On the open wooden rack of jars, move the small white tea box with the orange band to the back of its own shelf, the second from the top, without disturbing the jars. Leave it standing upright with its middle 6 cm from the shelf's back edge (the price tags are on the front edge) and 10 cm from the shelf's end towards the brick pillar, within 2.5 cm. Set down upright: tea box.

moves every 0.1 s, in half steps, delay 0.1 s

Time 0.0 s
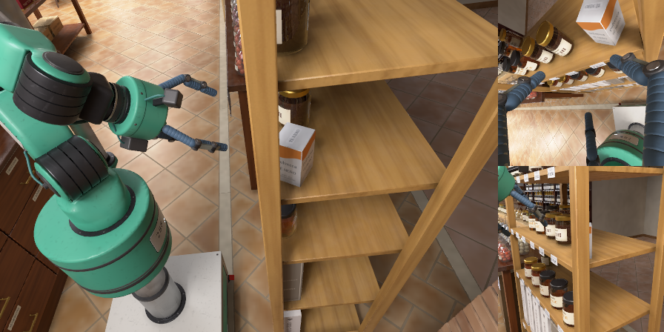C547 R467603378557567548554513417128e330513417

hold
R503504500496500496500
R510510502492500491500
R518516502485500484500
R525520503479500478500
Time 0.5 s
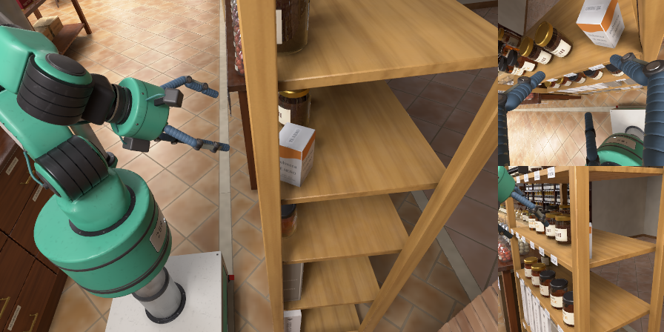C547 R469605378560566545555507417128e329513418

R527522505475502477500
R530522505474502475500
R531522503471502475500
R530522505471504475493
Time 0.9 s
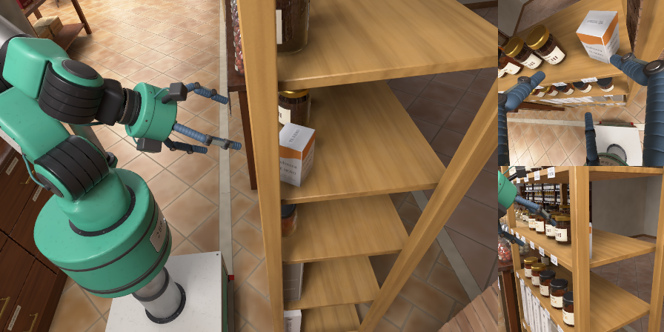C547 R475610379571563533554482418128e321517415

R527516505469504477500
R525514506469504477500
R525514506468506478500
R522514509468506478500
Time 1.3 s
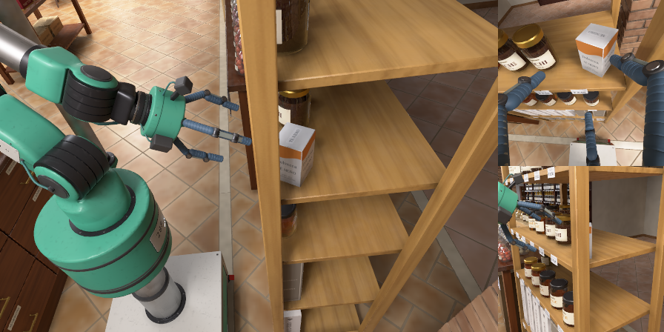C547 R482613380581556517547455424123e311522408

R520510509466506480500
R517510509468508481500
R515508510468508484500
R513508510466510485500
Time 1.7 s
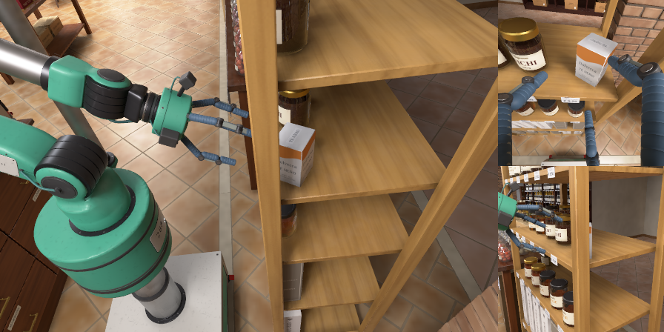C547 R486616382588547501536432436121e303532392

R513506510466510485500
R510506510468510487500
R508504509468510489500
R508504509466512491500
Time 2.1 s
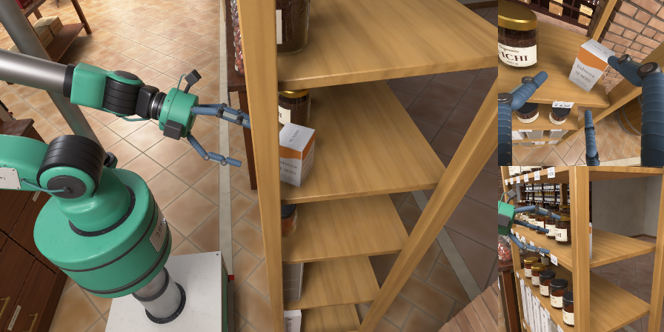C547 R489617384592537484525415453121e306537372

R507502507466514491500
R511500506466516494500
R516502502468516495500
R520502498469514497500
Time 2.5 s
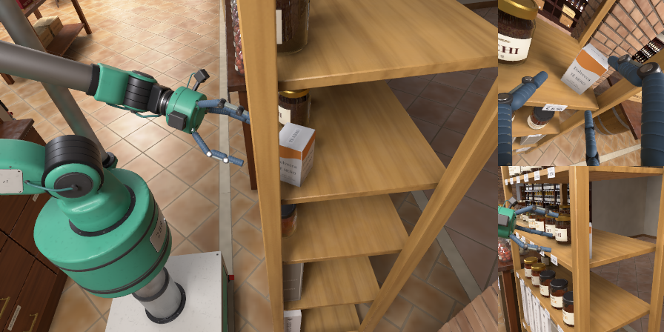C547 R491618385590525464517404477121e329530363

R523502492473514498500
R524502488479512498500
R520504489486508500500
R509502495
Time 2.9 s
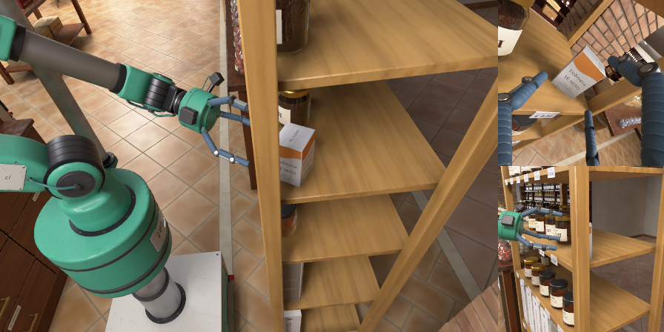C547 R496618383587518453516402491121e343527369

hold
hold
R517502492499500499500
R537506484497502497500
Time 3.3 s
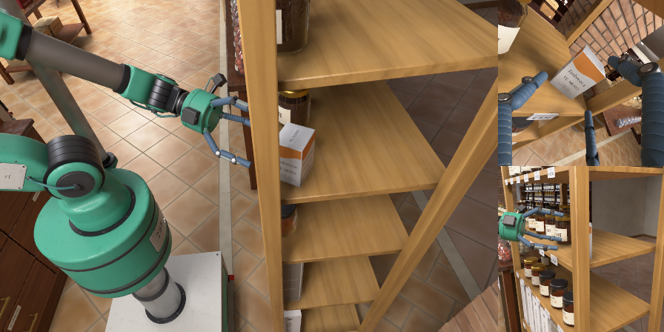C547 R496618383587517453515402491121e343527369

R553508477
R559506471
R554504470
R547506474
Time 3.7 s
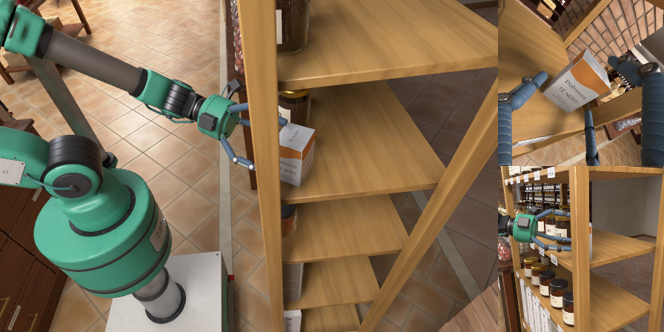C547 R508620377586516452514401492121e351527376

R533502482
R521500488500500500462
R511500495
R506498497
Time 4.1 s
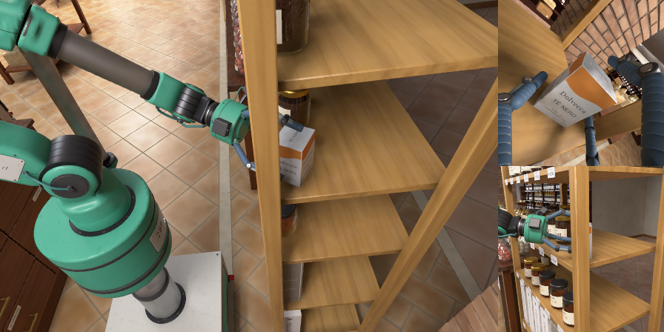C547 R514621374586516452514401493121e356527380

hold
hold
R500500500
hold
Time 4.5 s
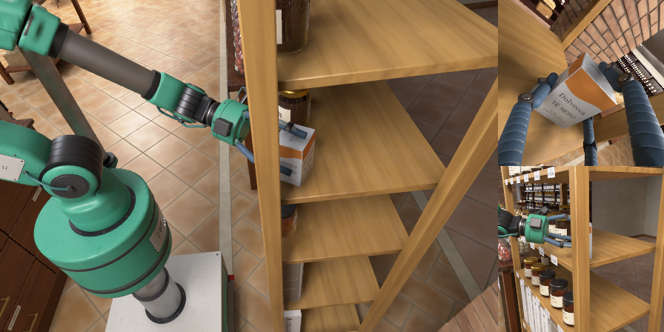C547 R515620373586516452514401492088e357527380

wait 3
R500498500
R500488500
R500478500e482500495
R500482500
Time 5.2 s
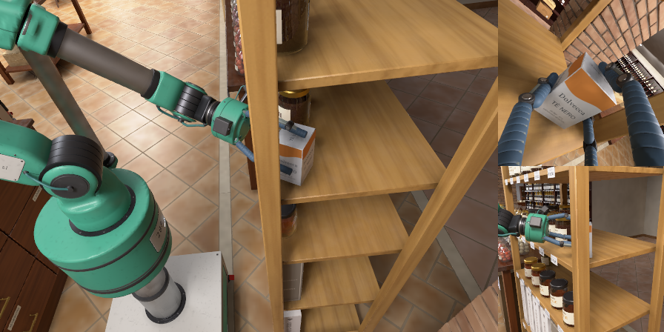C547 R515619373586516452514401493087e356527380

R500492500
hold
hold
R521500502501494499500
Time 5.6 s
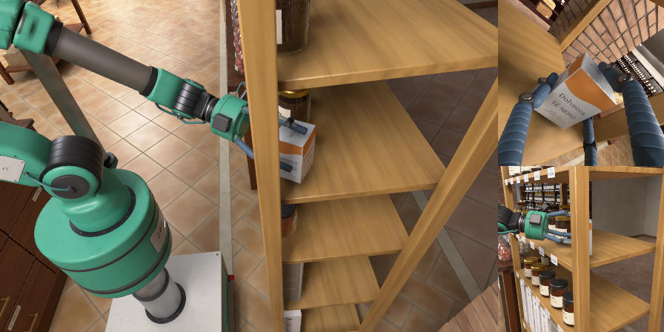C547 R515617373586516452514401492087e354527379

R545500504500488500500
R566500505500484500500
R580498509500480500500
R592498512500478500500
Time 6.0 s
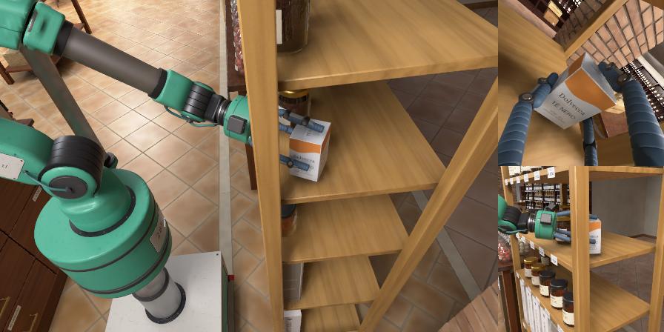C547 R526617374590516459514401493087e358528382

R596500513500476500500
R596500516500476500500
R594500515500476500500
R594500517501478499500
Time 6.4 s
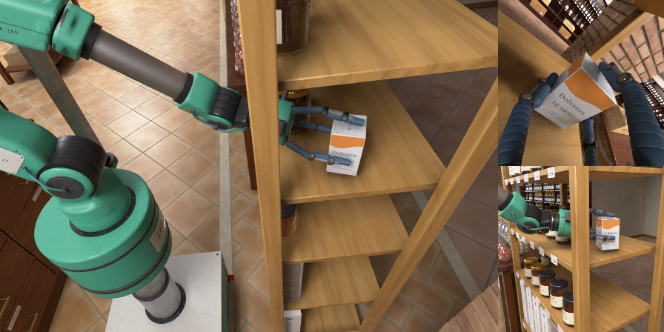C547 R549617377596516476516401496087e374532385

R596498519501478499500
R596498522499480499500
R594500520499480499500
R586498520500482500500
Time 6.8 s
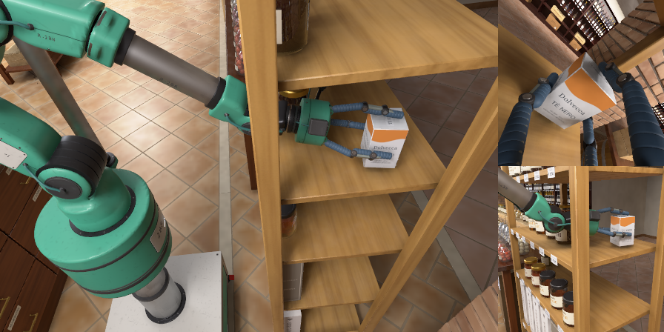C547 R567617381598516489516401498087e385536385

R575500520500484500500
R559500515501488499500
R545504512501492499500
R527504508
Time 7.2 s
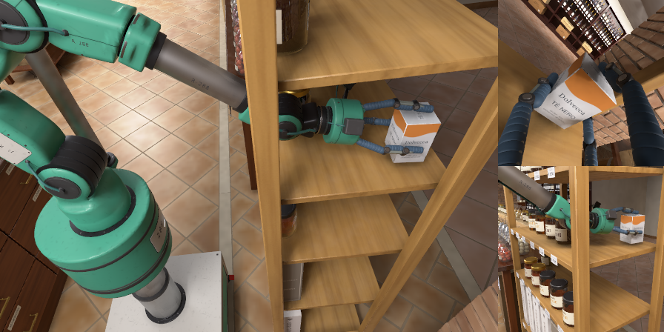C547 R583618384599516498516401499087e399539385

R513508504500496500500
R506512503500498500500
R503512500
R500506500
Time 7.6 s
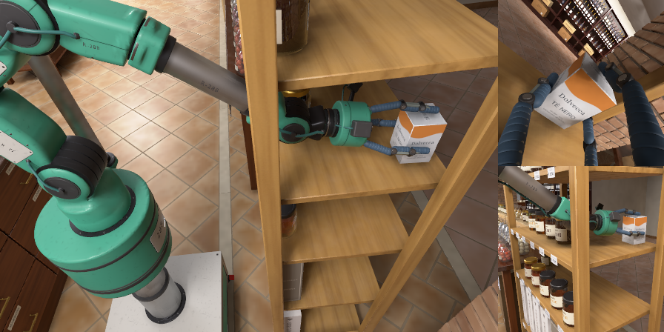C547 R585620385599516500516401500087e404541385

hold
hold
R500502500
R500502500500500500523
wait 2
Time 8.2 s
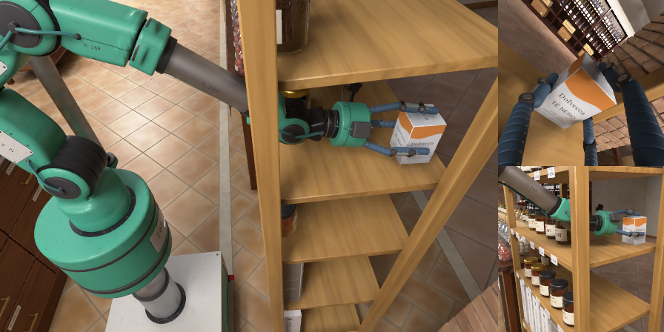C547 R585620385599516500516401500087e404541385

hold
hold
hold
R497498500
R480498500
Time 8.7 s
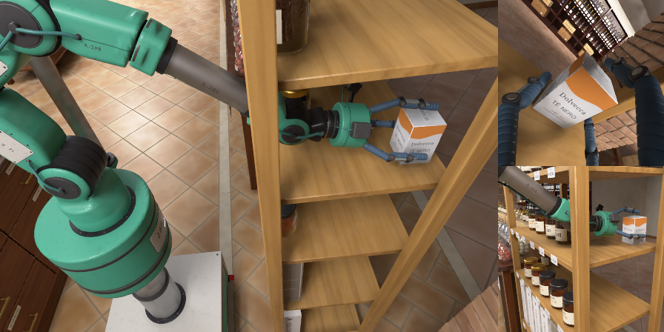C547 R585621385599516500516401500110e404541385

R460498499
R435496499
R418496498
R405494497
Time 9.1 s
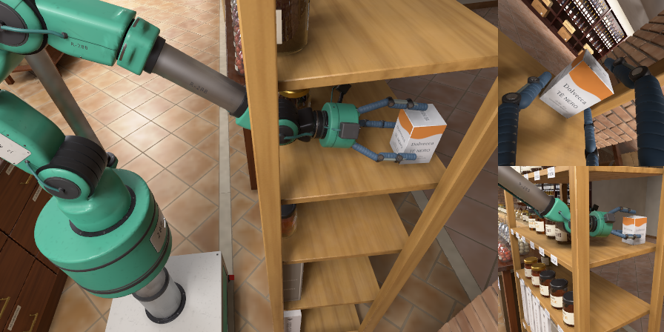C547 R577620385599516500516401500110e397539385

R404494495
R411492497
R424490499
R442490497
